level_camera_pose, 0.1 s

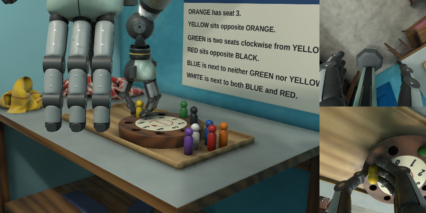R -54 300 1134, -1 100 0, 94 1 -35, 20, tips 0 -19 145, 23 16 146, 0 19 147, -23 16 146. L -77 106 450, 0 100 0, 1 0 100, 126, tips 0 76 145, 23 -74 147, 0 -74 147, -23 -74 147. Camera 359, 0 25 97, 100 -1 0
R486575533499600500594501465020t500500500i500500500m500500500r500500500 L481526363500600500501500600126t500500500i500500500m500500500r500500500

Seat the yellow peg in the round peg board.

R486575533499600500594501465024t500497500i500504500m500503500r500504500 L481526362500600500501500600126
